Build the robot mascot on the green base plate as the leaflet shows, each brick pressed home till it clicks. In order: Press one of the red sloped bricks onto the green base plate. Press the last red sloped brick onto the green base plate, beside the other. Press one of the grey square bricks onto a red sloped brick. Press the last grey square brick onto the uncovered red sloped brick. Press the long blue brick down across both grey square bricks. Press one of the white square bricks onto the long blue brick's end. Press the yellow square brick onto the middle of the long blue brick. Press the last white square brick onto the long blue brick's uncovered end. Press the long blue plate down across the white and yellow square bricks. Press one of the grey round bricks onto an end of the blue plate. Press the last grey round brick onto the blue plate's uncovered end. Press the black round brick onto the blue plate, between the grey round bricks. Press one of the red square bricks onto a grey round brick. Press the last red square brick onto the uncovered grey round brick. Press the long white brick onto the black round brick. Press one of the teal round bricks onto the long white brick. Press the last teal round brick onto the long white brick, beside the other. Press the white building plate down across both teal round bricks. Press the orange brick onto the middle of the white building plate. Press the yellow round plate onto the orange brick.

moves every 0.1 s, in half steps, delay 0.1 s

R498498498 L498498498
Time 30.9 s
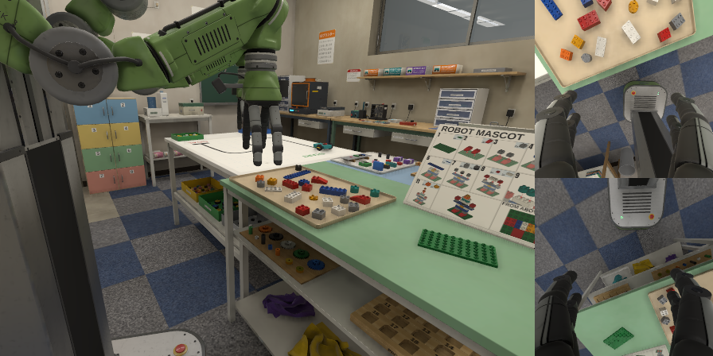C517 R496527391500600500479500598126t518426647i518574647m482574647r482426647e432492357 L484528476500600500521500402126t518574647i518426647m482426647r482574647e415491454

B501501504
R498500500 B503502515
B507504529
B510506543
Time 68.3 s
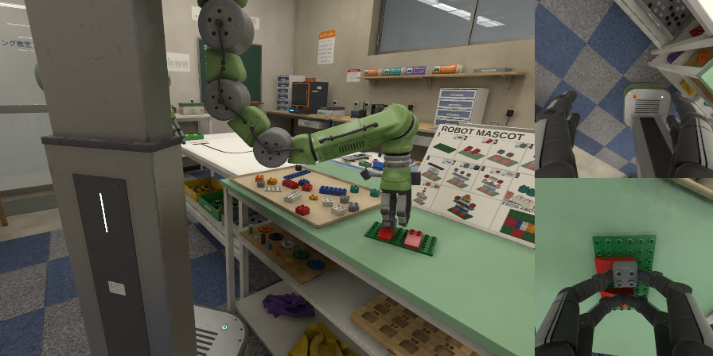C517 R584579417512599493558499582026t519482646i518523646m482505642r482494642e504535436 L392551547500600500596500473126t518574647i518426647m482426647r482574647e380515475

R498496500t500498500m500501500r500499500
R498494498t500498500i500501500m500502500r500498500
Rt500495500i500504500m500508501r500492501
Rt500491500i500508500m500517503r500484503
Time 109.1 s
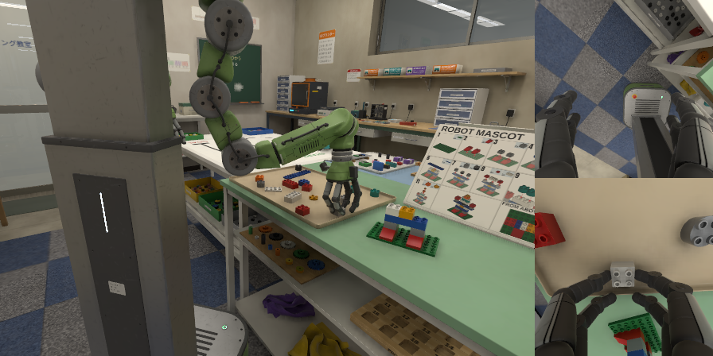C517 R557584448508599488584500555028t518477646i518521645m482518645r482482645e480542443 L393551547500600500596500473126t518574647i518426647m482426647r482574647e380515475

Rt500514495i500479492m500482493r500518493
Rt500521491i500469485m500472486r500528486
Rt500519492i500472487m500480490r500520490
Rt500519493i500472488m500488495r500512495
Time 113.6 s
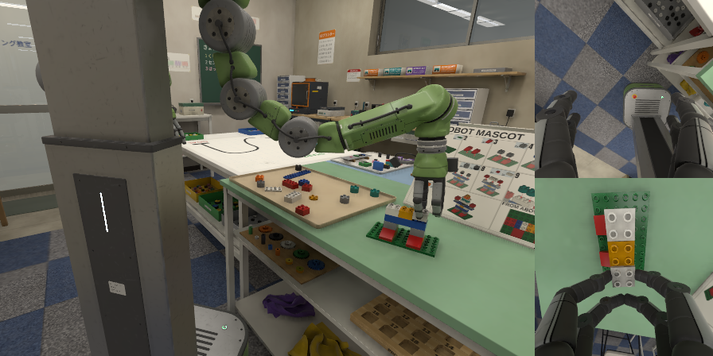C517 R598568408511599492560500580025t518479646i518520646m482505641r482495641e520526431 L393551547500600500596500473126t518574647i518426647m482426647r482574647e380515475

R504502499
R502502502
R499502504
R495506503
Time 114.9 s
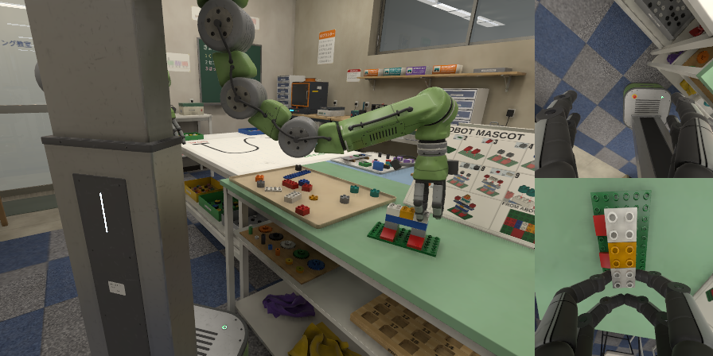C517 R599569408511599492560500580025t518480645i518520645m482505641r482495641e520526431 L392551547500600500596500473126t518574647i518426647m482426647r482574647e380515475

R496502501498500500500t500498500i500501500m500501500
R498498498t500498500i500501500m500501500r500499500
R498494498t500498500i500501500m500502500r500498500
Rt500495500i500505500m500508501r500492501
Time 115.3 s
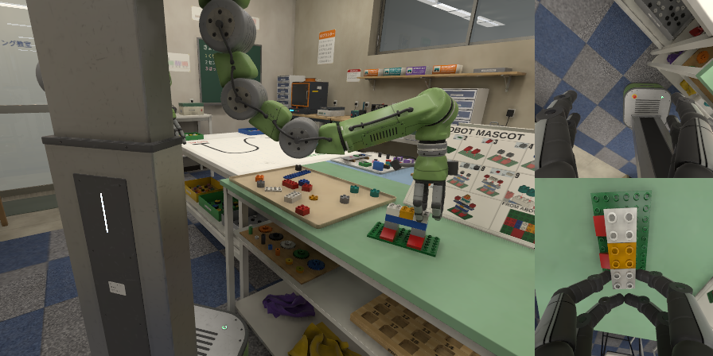C517 R599569408510599492560501580031t518477645i518523646m482507642r482493642e520526431 L393551547500600500596500473126t518574647i518426647m482426647r482574647e380515475

Rt501493501i500507500m500516503r500484503
Rt501495501i500505500m500517504r500483504
Rt500499501m500513503r500487503
Rm500508502r500492502
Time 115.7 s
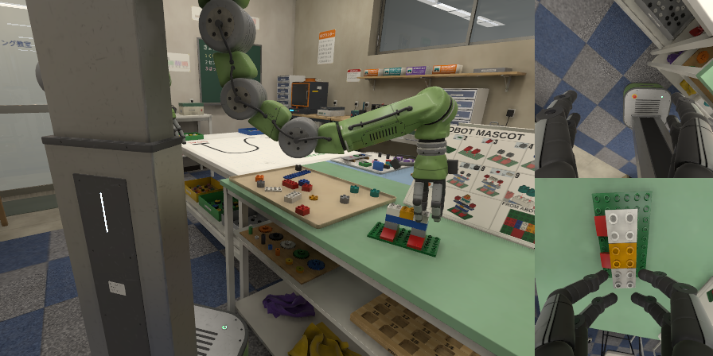C517 R599569408511599491560501580043t519470646i518529646m482523645r482477645e520526431 L393551547500600500596500473126t518574647i518426647m482426647r482574647e380515475

Rt500494502i500506502m500510503r500490503
Rt500482504i500521504m500523504r500477504
Rt500468502i500533502m500535502r500465502
Rt500466499i500533499m500534499r500466499
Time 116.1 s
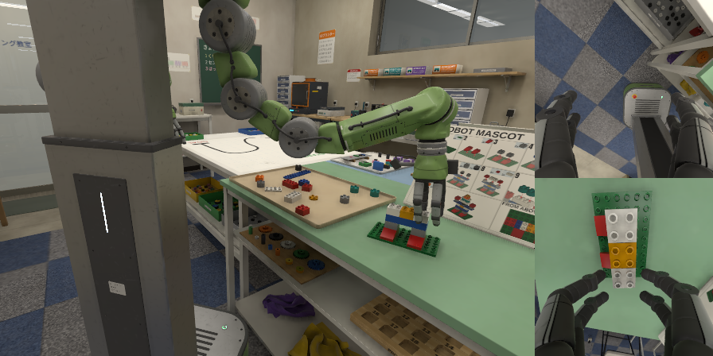C517 R599569408511599491560501580057t518463649i518536649m482536649r482464649e520526431 L393551547500600500596500473126t518574647i518426647m482426647r482574647e380515475

Rt500474496i500526496m500526496r500474496
hold
Rt500494498m500507498r500493498
hold
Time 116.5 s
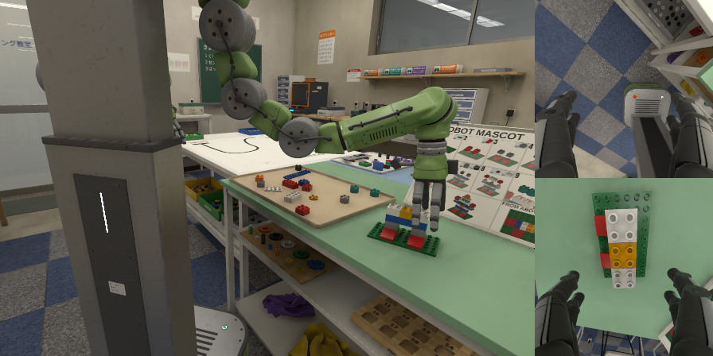C517 R599569408511599491560501580126t518427647i518573647m482572647r482428647e520526431 L393551547500600500596500473126t518574647i518426647m482426647r482574647e380515475

Rt500499500i500501500
hold
R498494500t500507500i500496500m500496500r500504500
R497476505t500512500i500490500m500490500r500510500
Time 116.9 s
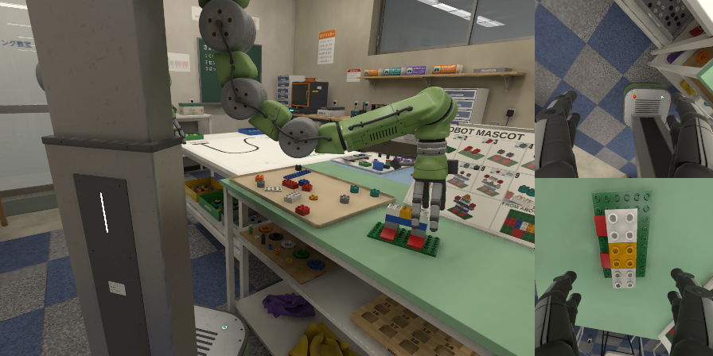C517 R599569408511599491560501580126t518425646i518574646m482574646r482426646e520526431 L393551547500600500596500473126t518574647i518426647m482426647r482574647e380515475

R491460516502498500500t500512500i500488500m500488500r500512500
R478458543502488500500t500509500i500489500m500489500r500512500
R464470575500478502500t500506500i500488500m500488500r500512500
R454482601501472504500t500505500i500488500m500488500r500512500
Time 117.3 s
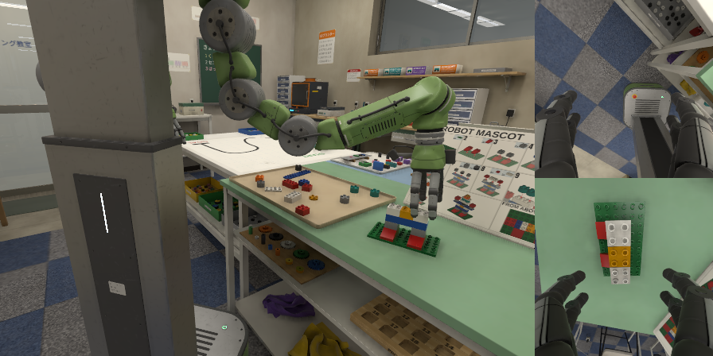C517 R597563412511599493557500582106t518439647i518561647m482561647r482439647e518525432 L393551547500600500596500473126t518574647i518426647m482426647r482574647e380515475

R448494615503468504500t500505500i500488500m500488500r500512500
R445500620503466504500t500506500i500488498m500488498r500512498
R445500620501466504500t500507500i500488493m500488493r500512493
R445500622501464506500t500508500i500487487m500487487r500512487
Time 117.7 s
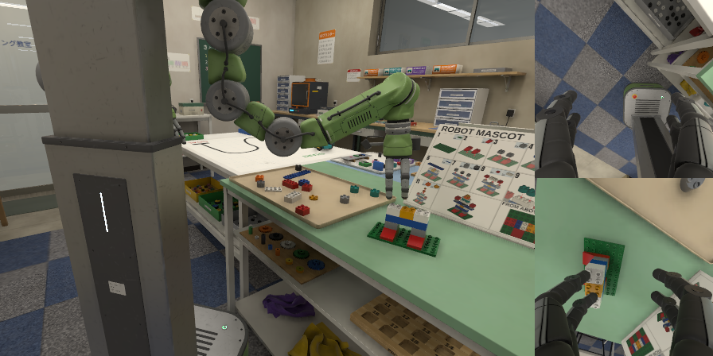C517 R585561438511599496535500594081t518447647i518544646m482544646r482456646e506528443 L393551547500600500596500473126t518574647i518426647m482426647r482574647e380515475

R445502622503464505500t500509497i500488486m500488486r500512486
R447506619503466505500t500509494i500496493m500496493r500504493
R445510620503466504500t500509490i500497496m500497496r500503496
R445512622501464504500t500510488i500498499m500498499r500502499
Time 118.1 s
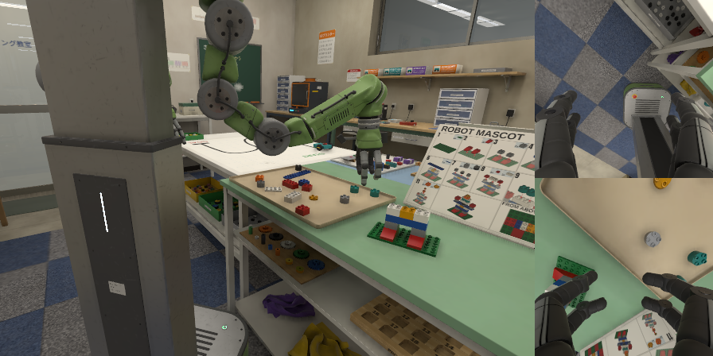C517 R574562464509600498510501599056t518459642i518532632m482532632r482468632e499529449 L393551547500600500596500473126t518574647i518426647m482426647r482574647e380515475

R445516622501464504500t500511493i500498499m500498499r500502499
R447518619503466505500t500507500i500489496m500489496r500511496
R447518619503466505500t500498500i500499499m500499499r500501499
R447518619501464504500t500499496i500501500m500501500r500499500
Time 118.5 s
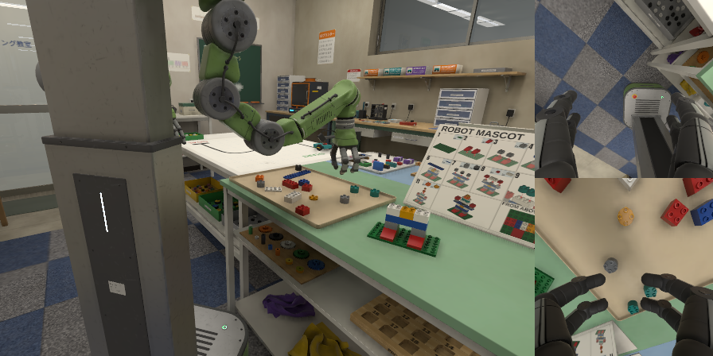C517 R563565489506600500485501599039t518470635i518525629m482525629r482475629e496531455 L393551547500600500596500473126t518574647i518426647m482426647r482574647e380515475

R445518620501464504500t500501495
R445516620501466504500t500502499i500496499m500496499r500504499
R445516620501466504500t500506500i500488496m500488496r500512496
R447516619501464504500t500502499i500501500m500500501r500500501
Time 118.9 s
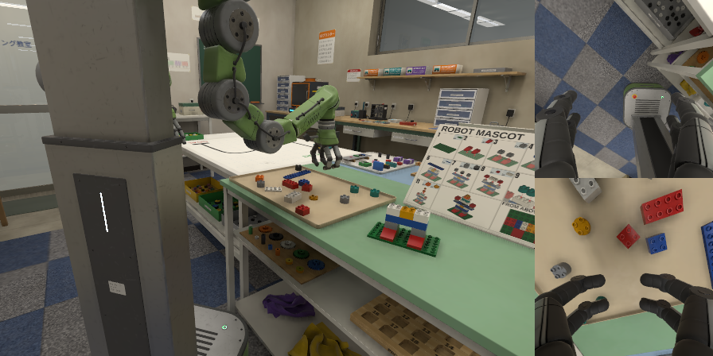C517 R552569514504600500461501592040t518470631i518526630m482526630r482474630e497531465 L393551547500600500596500473126t518574647i518426647m482426647r482574647e380515475

R447516617503466504500t500500499m500505502r500495502
R450516612502468502500m500508502
R454514603500470502500i500504501
R461510586500474502500r500498500
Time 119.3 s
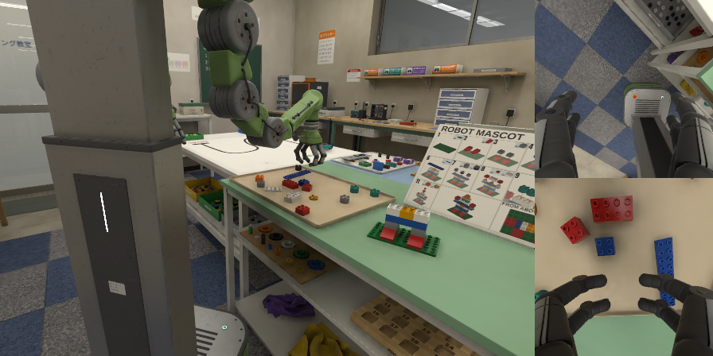C517 R542572536502600500442501582040t518472631i518527630m482527630r482473631e498529475 L393551547500600500596500473126t518574647i518426647m482426647r482574647e380515475

R467508570502480502500
R474506552502486502500
R481504539502492500500
R492502520502496500500
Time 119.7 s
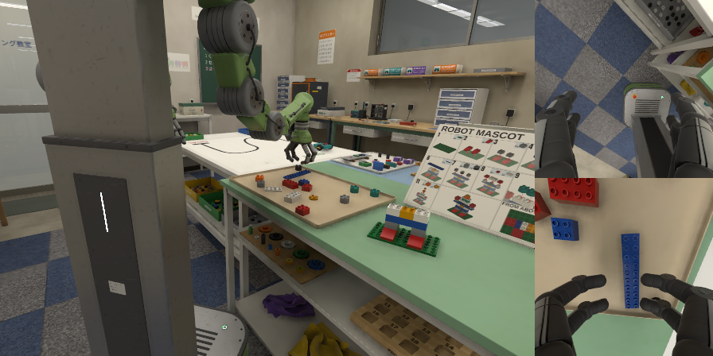C517 R535575551500600499431501572042t518471631i518529630m482529630r482471631e498526485 L393551547500600500596500473126t518574647i518426647m482426647r482574647e380515475

R497500505
R500498498
hold
hold
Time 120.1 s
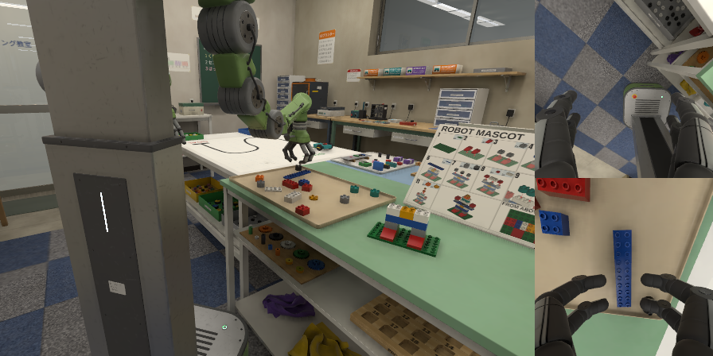C517 R534575554500600500429500571042t518471631i518529630m482529630r482471631e498525486 L393551547500600500596500473126t518574647i518426647m482426647r482574647e380515475

hold
hold
R499498496
hold
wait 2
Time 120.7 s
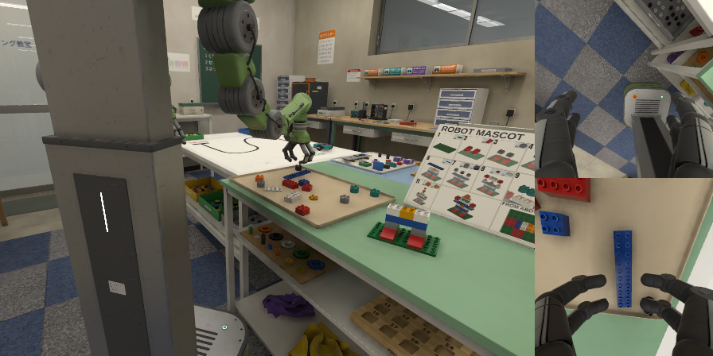C517 R534575553500600500429500571042t518471631i518529630m482529630r482471631e498525486 L393551547500600500596500473126t518574647i518426647m482426647r482574647e380515475

R500522500
R500544500
R500554498
R500548500
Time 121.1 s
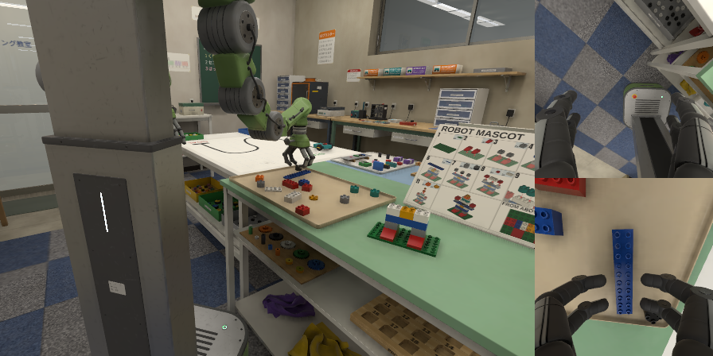C517 R534583554500600500429500571042t518471631i518529630m482529630r482471631e498527486 L393551547500600500596500473126t518574647i518426647m482426647r482574647e380515475

R500536498
R498526498
R498518498
R500512498t500504500i500498500m500497500r500503500
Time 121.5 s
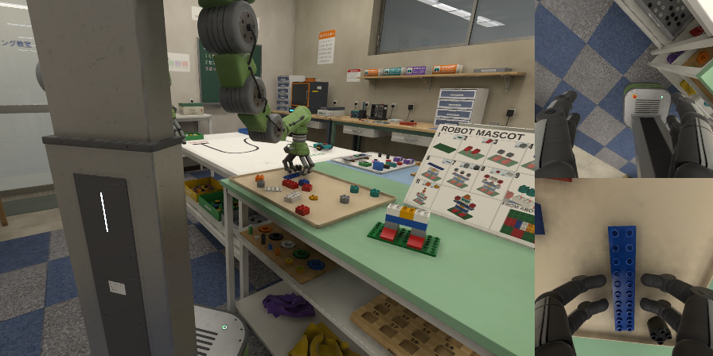C517 R534589554500600500429500571042t518471631i518529630m482529630r482471631e498528486 L393551547500600500596500473126t518574647i518426647m482426647r482574647e380515475

Rt500506500i500492500m500492500r500508500
Ri500493500m500495500r500505500
Rm500495500r500505500
Rt500501500i500496500m500495500r500505500
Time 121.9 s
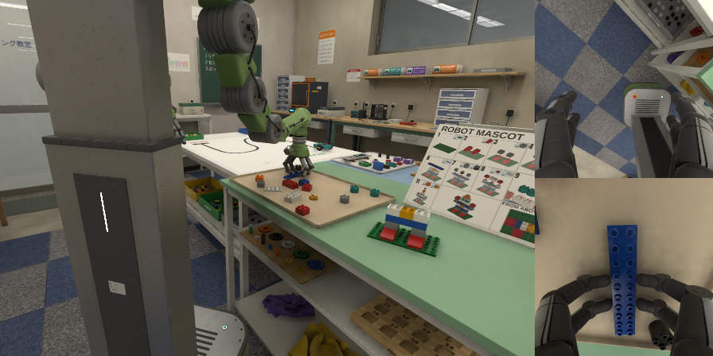C517 R534590554500600500429500571030t518477631i518523630m482523630r482477631e498529485 L393551547500600500596500473126t518574647i518426647m482426647r482574647e380515475

Rt500501500i500500501
Rt500498500i500499500m500499500r500501500
Rt500500499i500496498m500497498r500504498
Rt500502498i500494497m500495497r500506497
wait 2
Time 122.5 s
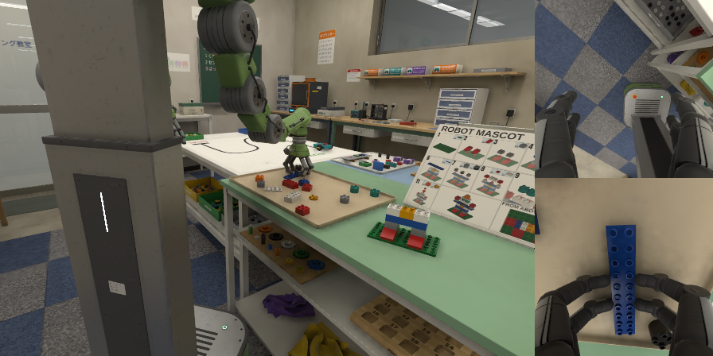C517 R534590554500600500429500571028t518477630i518521630m482521630r482478631e498529485 L393551547500600500596500473126t518574647i518426647m482426647r482574647e380515475

R500488498t500501500m500496499
R499472496500502500500i500497499
R504450489500506500500
R509438474500510500500
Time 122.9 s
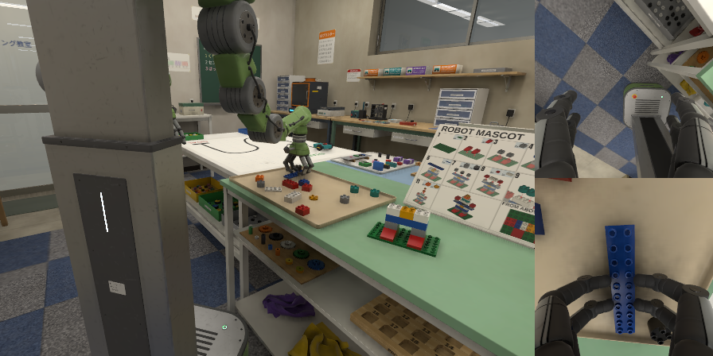C517 R534587553500600500430500571026t518478630i518520629m482520630r482479630e498528485 L393551547500600500596500473126t518574647i518426647m482426647r482574647e380515475

R521440443500520500500
R533450412500528502500
R541464391500534502500
R545474382498536500500
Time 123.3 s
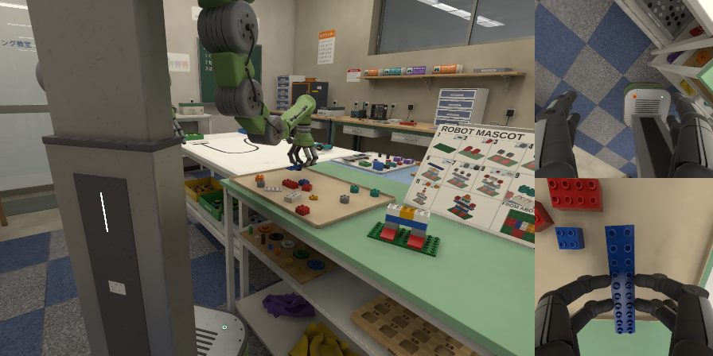C517 R539576543500600501440499580026t518478630i518520629m482520630r482479630e498529478 L393551547500600500596500473126t518574647i518426647m482426647r482574647e380514475

R546480378496538501500
R545480380498538500500
R547482380498538500500
R549482380498538500500
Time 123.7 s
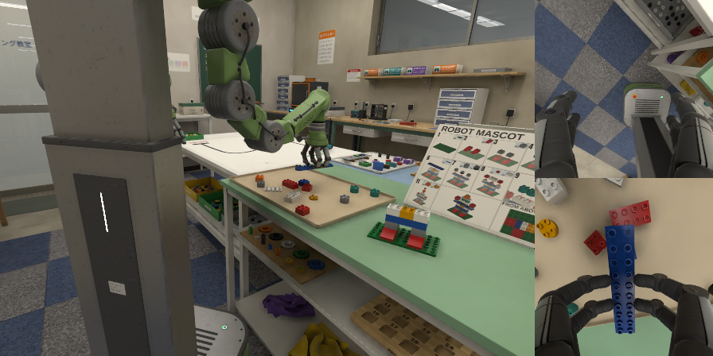C517 R549570515500600502466498594026t518478630i518520629m482520630r482479630e497532462 L393551547500600500596500473126t518574647i518426647m482426647r482574647e380514475

R551484379496538501500
R551486381496538501500
R553488381498536500500
R555488382498536500500
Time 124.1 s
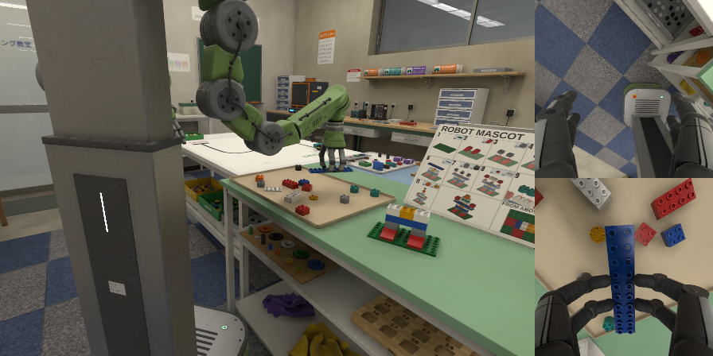C517 R560567491500600501493499600026t518478630i518520629m482520630r482479630e497531454 L393551547500600500596500473126t518574647i518426647m482426647r482574647e380515475

R555488382498538500500
R555488382498538500500
R557490382498538498500
R557488382498536498500
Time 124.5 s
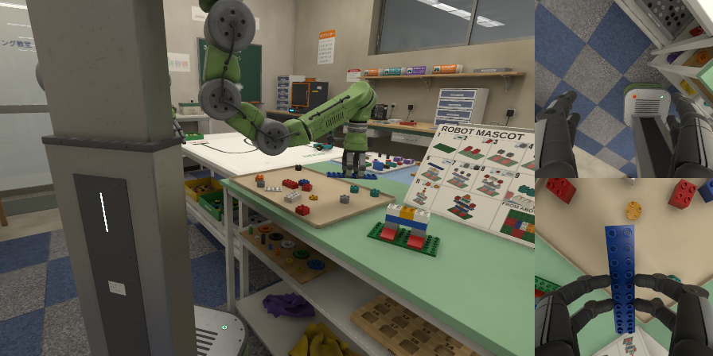C517 R572565466499600501519499598026t518478630i518520629m482520630r482479630e503529448 L393551547500600500596500473126t518574647i518426647m482426647r482574647e380515475

R557488382498536498500
R556488384498536500500
R551488391498536500500
R547488400498532498500
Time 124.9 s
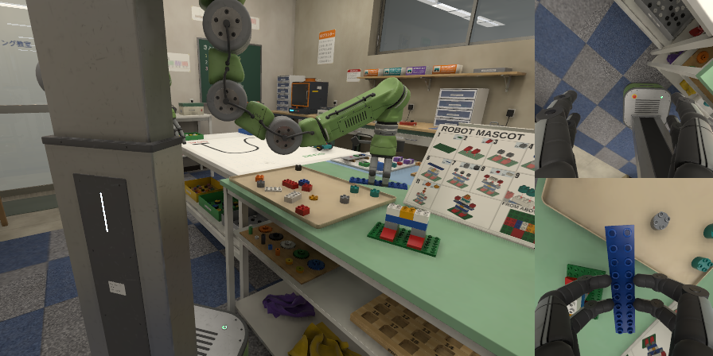C517 R584563443499600501544500590026t518478630i518520629m482520630r482479630e514526441 L393551547500600500596500473126t518574647i518426647m482426647r482574647e380515475

R541488414500526498500i500498500
R534490430500518498500
R524492448498510498500
R517494462
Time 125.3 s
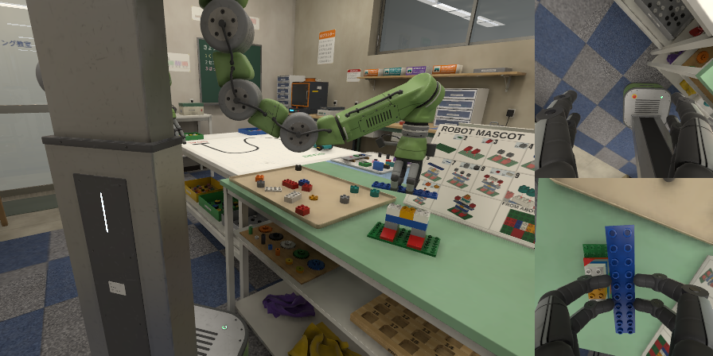C517 R593562426499600501558500581026t518478630i518520630m482520630r482479630e522523435 L393551547500600500596500473126t518574647i518426647m482426647r482574647e380515475

R508496478
R500496492500500498500
hold
R498498500
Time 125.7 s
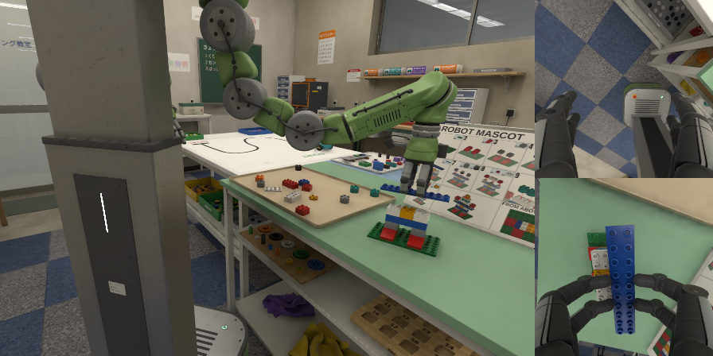C517 R595561422500600500559500581026t518478630i518520630m482520630r482479630e523523434 L393551547500600500596500473126t518574647i518426647m482426647r482574647e380515475

R498498498
R489500486
R478502472500502500500e480500492 Le500502500
R472502465
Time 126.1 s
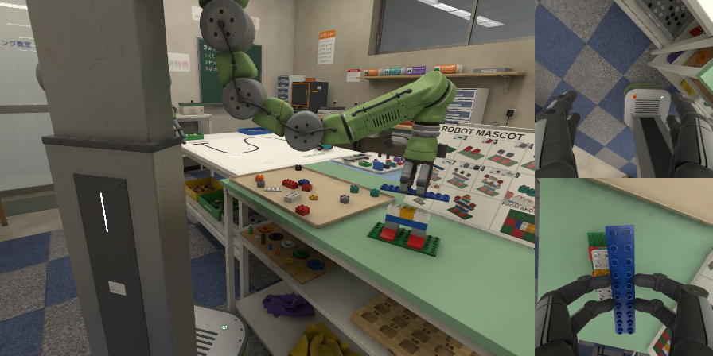C517 R594561421500600500559500581026t518478630i518520630m482520630r482479630e522523434 L393551547500600500596500473126t518574647i518426647m482426647r482574647e380515475

R473502469500502498500i500497499
R484514481
R494524493
R500528498
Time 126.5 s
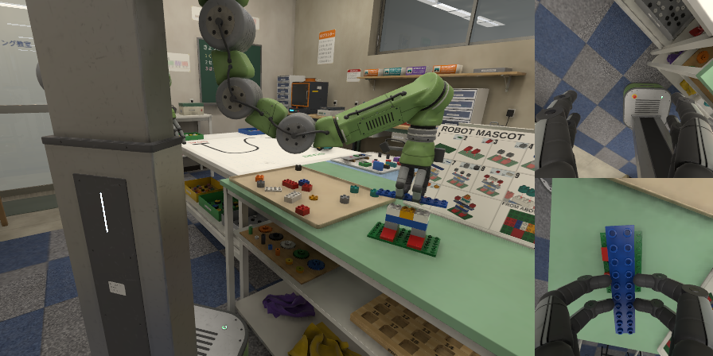C517 R590563415501600500560499580026t518478630i518520630m482520630r482479630e518524432 L393551547500600500596500473126t518574647i518426647m482426647r482574647e380515475

R500524500
R500516500
R498508500500502500500
R496502501
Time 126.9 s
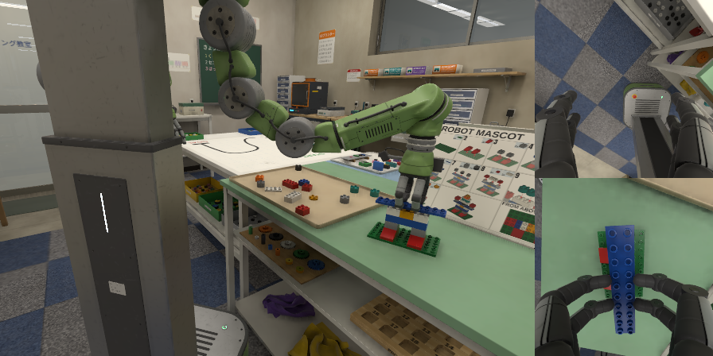C517 R590568415500600500560500580026t518478630i518520630m482520630r482479630e517527432 L393551547500600500596500473126t518574647i518426647m482426647r482574647e380515475

R495500503500500500500
R492502502
R493502497
R495502495
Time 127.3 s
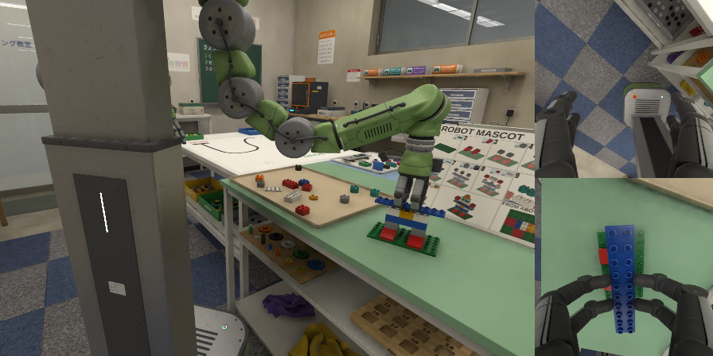C517 R590568416501600500561500580026t518478630i518520630m482520630r482479630e517527432 L393551547500600500596500473126t518574647i518426647m482426647r482574647e381515475

R499502494
R501502496
R504500497
R500500502
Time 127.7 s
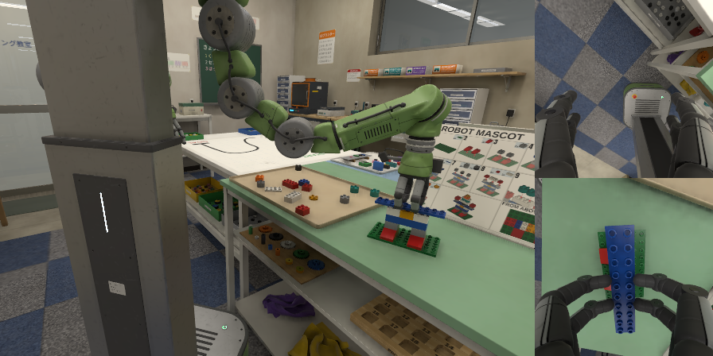C517 R590569415500600500561500580026t518478630i518520630m482520630r482479630e517527432 L393551547500600500596500473126t518574647i518426647m482426647r482574647e380515475

R499502504
hold
R496504501
hold
hold
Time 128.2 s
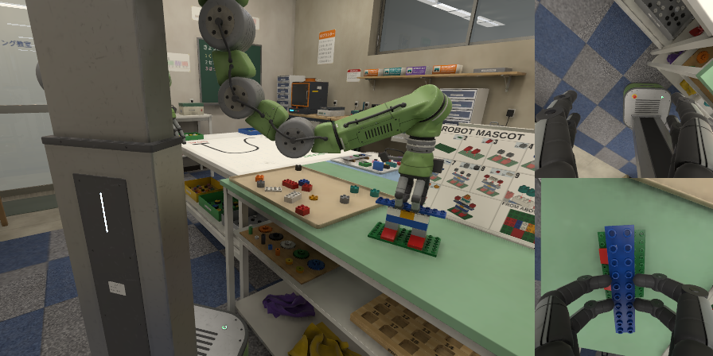C517 R590569415501600500561500580026t518478630i518520630m482520630r482479630e517527432 L393551547500600500596500473126t518574647i518426647m482426647r482574647e381515475

R496504499t500504498i500492496m500491496r500510496
R496506499t500510495i500485491m500483491r500518491
R496508501t500512494i500480489m500479488r500522488
R496512501500500502500
R494522501
R492532502
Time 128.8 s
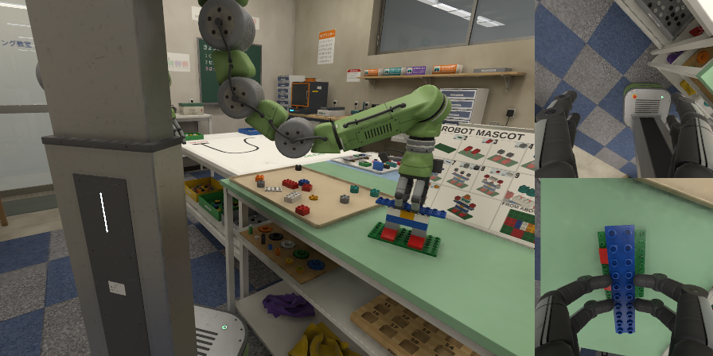C517 R590569415501600500560500580026t518478629i518520629m482520629r482479630e518527432 L393551547500600500596500473126t518574647i518426647m482426647r482574647e381515475

R490542502501500504500
R488550502
hold
Rt500510497i500484494m500484493r500517493
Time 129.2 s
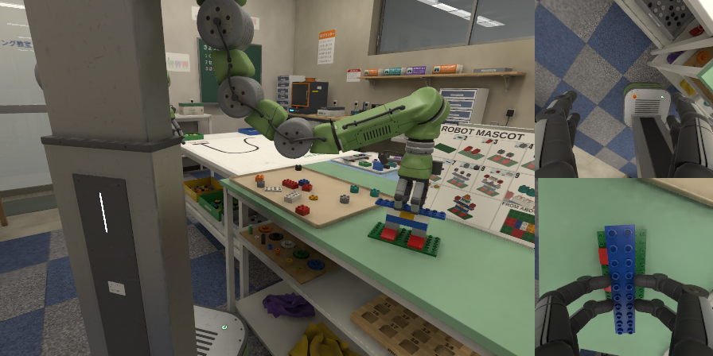C517 R590570415501600499560500580026t518478628i518520628m482521629r482478629e517528432 L392551547500600500596500473126t518574647i518426647m482426647r482574647e381515475

R492526502t500503499i500494498m500494498r500507498
R494512501503500504500t500499501i500500501m500500501r500500501
R496502501t500498500r500499500
R498496500500500500500t500497500i500502501m500502501r500498501
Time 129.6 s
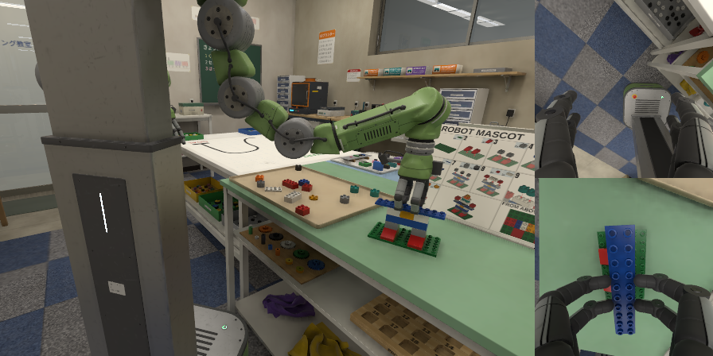C517 R590570415500600500560500580027t518478628i518520628m482521628r482479629e517527432 L392551547500600500596500473126t518574647i518426647m482426647r482574647e381515475

Rt500497500i500503501m500503501r500497501
Rt500495501i500507501m500507501r500494501
R498496498i500507501r500494501
R498496498m500505501
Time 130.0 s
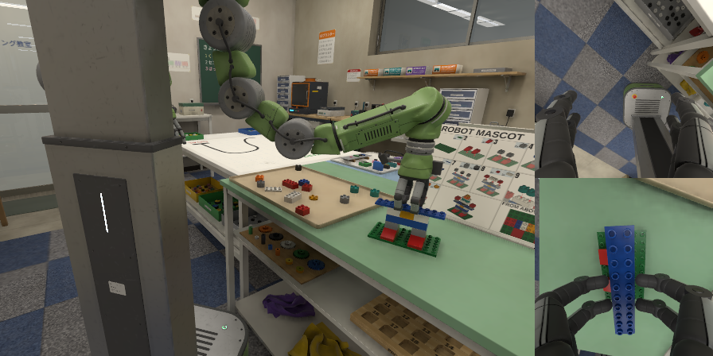C517 R590570415500600500560500580033t518474629i518523629m482524630r482475630e517527432 L393551547500600500596500473126t518574647i518426647m482426647r482574647e380515475

Rt500499501
Ri500502501m500502501
Rt500495506i500506506m500506506r500494506
Rt500482514i500520514m500520514r500481514
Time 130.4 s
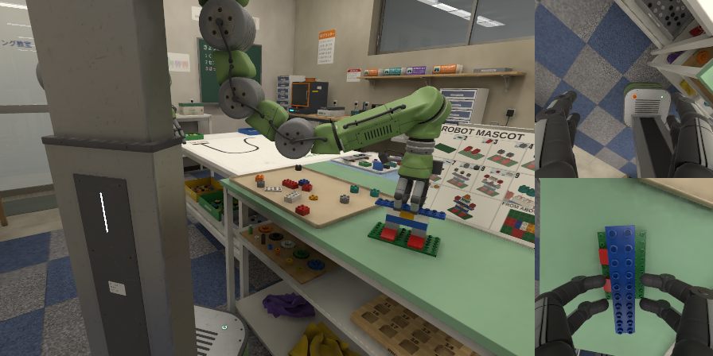C517 R590569415500600500560500580042t518470630i518529631m482529631r482471631e517527432 L393551547500600500596500473126t518574647i518426647m482426647r482574647e380515475

Rt500471516i500535516m500535516r500466516
Rt500465510i500537509m500537509r500463509
Rt501477503
Rt501486499i500511499m500511499r500488499
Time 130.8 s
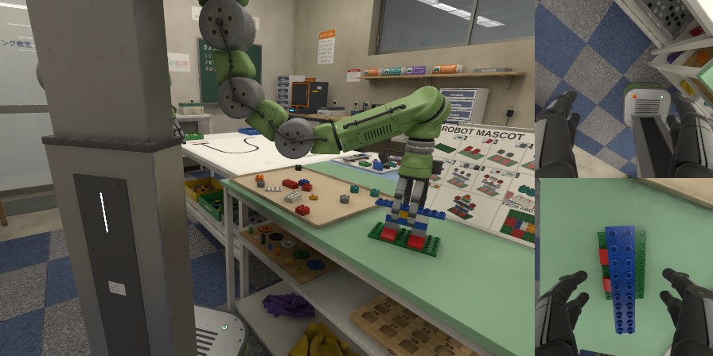C517 R590569415500600500560500580122t518432648i518570647m482571647r482429647e517527432 L393551547500600500596500473126t518574647i518426647m482426647r482574647e380515475

Rt500494499r500497500
hold
hold
R496476501t500505500i500496500m500497500r500503500
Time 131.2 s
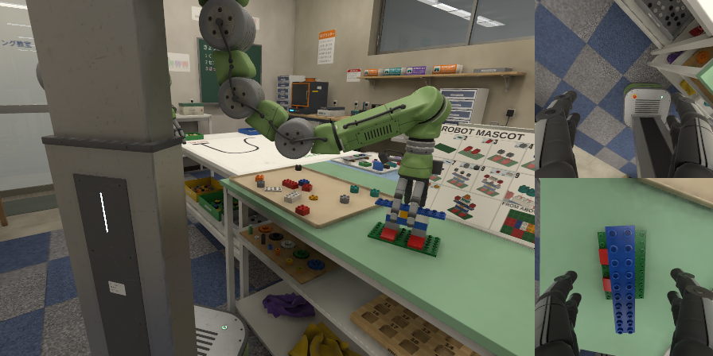C517 R590569415500600500560500580126t518426647i518574646m482574646r482426647e517527432 L393551547500600500596500473126t518574647i518426647m482426647r482574647e380515475

R491456506t500511500i500491500m500491500r500508500
R469450529500502500500t500512500i500488500m500488500r500511500
R446458554t500510500i500488500m500489500r500511500
R424474577t500506500i500488500m500489500r500511500
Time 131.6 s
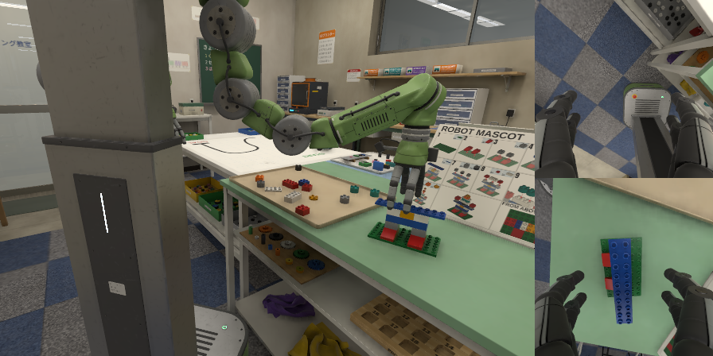C517 R584561421501600500561500579106t518439647i518561647m482562647r482438647e512525435 L393551547500600500596500473126t518574647i518426647m482426647r482574647e380515475

R410490590500502502500t500505500i500488500m500489500r500511500
R406500597t500504500i500488500m500489500r500511500
R408502601500502502500t500506500i500488500m500489500r500511500
R420504606t500507500i500488500m500489500r500511500
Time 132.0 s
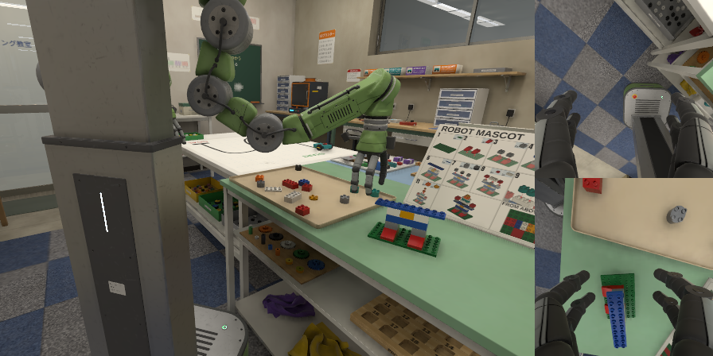C517 R565559441501600499562500578085t518446647i518547647m482549647r482451647e493526442 L393551547500600500596500473126t518574647i518426647m482426647r482574647e381515475

R434508614503502504500t500508500i500488500m500488500r500511500
R454512622503502504500t500508500i500488500m500488500r500511500
R467516627502502502500t500509500i500490500m500488500r500512500
R463518628502502502500t500509500i500495500m500495500r500510500
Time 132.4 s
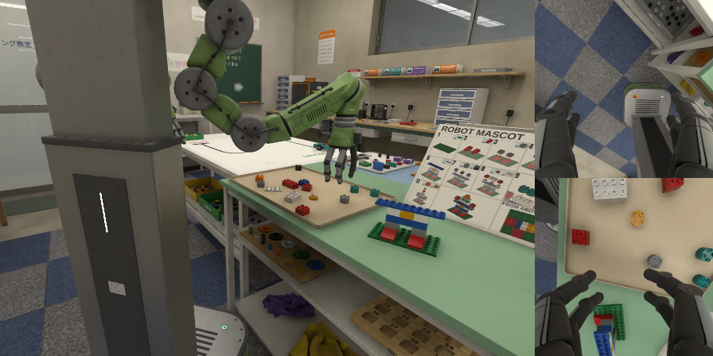C517 R555561466501600499563500578060t518456647i518533647m482535647r482464647e486527445 L393551547500600500596500473126t518574647i518426647m482426647r482574647e381515475

R450518625502502502500t500510500i500496500m500495500r500506500
R434516616502502502500t500512500m500497500r500503500
R420514608502502502500t500506499i500489498m500488498r500511498
R408516599502504502500t500501500i500499500m500498500r500501500
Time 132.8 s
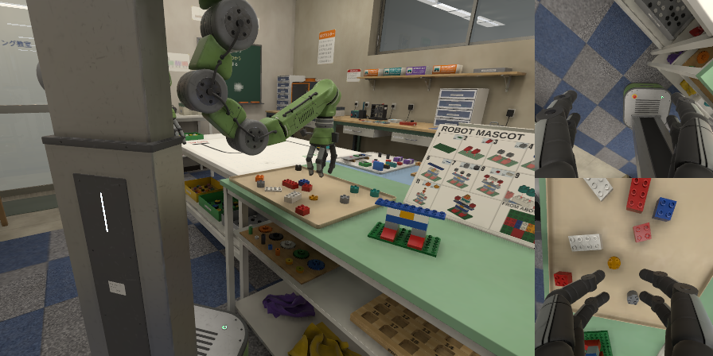C517 R544564488501600499564500577045t518468647i518529647m482530647r482470647e485529448 L393551547500600500596500473126t518574647i518426647m482426647r482574647e381515475

R400516590t500503499i500498499m500497499r500503499
R392518581t500502500i500504501m500504500r500496500
R388516572502502502500m500503500r500497500
R387514558i500503501
